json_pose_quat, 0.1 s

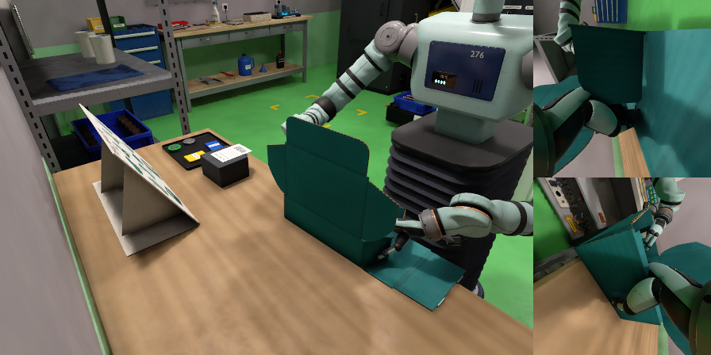R 525 -131 823, 42 3 -91, -2 100 2, 5, tips 11 31 103, 17 48 104, 4 49 104. L 531 120 823, 71 -8 -70, -5 99 -17, 0, tips 10 -32 103, 17 -40 104, 4 -45 106. Base. Camera 1024 427 1355, -48 -71 -52, -81 58 -4
{"right": {"position": [0.525, -0.131, 0.823], "rotation": [0.216, -0.008, 0.976, 0.012], "gripper": 0.005, "thumb": [0.011, 0.031, 0.103], "index": [0.017, 0.048, 0.104], "middle": [0.004, 0.049, 0.104]}, "left": {"position": [0.531, 0.120, 0.823], "rotation": [0.382, -0.053, 0.920, -0.068], "gripper": 0.000, "thumb": [0.010, -0.032, 0.103], "index": [0.017, -0.040, 0.104], "middle": [0.004, -0.045, 0.106]}, "base": [0.000, 0.000, 0.000]}

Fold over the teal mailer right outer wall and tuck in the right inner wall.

{"right": {"position": [0.525, -0.130, 0.818], "rotation": [0.219, -0.012, 0.976, 0.016], "gripper": 0.000, "thumb": [0.012, 0.037, 0.101], "index": [0.017, 0.045, 0.103], "middle": [0.004, 0.047, 0.103]}, "left": {"position": [0.533, 0.119, 0.820], "rotation": [0.391, -0.054, 0.916, -0.067], "thumb": [0.014, -0.048, 0.097], "index": [0.017, -0.033, 0.100], "middle": [0.004, -0.040, 0.104]}}
